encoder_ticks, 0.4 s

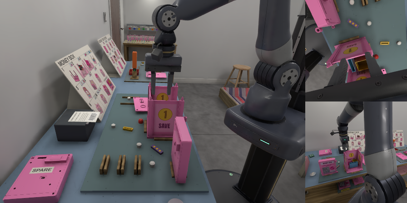R joints 22 27 88 0 65 -81, 459 -160 208, 0 0 -100, 86 -51 0, 41. Torso joints 506. Base. Camera 797 305 443, -49 -75 -44, -84 53 4
2295,2352,3052,2044,2788,1129,41,506,0,0,2048

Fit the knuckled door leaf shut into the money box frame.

2156,2345,3072,2047,2775,1267,41,506,0,0,2048
